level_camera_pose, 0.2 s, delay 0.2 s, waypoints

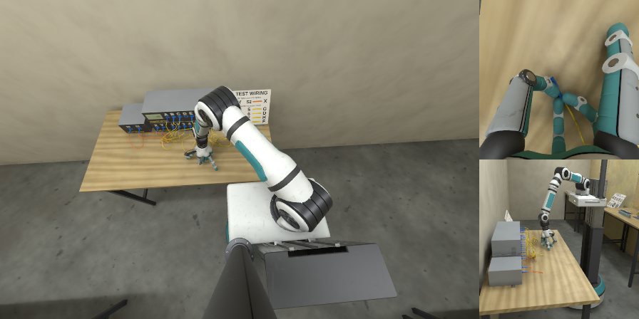R -226 947 425, -9 97 -22, 37 23 90, 10, tips 0 -12 130, 101 -33 138, 9 10 131, -9 10 131, -102 -33 138. Base. Camera 950, 0 91 41, 100 0 0
R443737356491597478537523590010t500500500i500500500m500500500r500500500l500500500 B500500500

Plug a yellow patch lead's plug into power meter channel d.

R443734356491597478537523590007i493502505m498499499r502499499l509503505
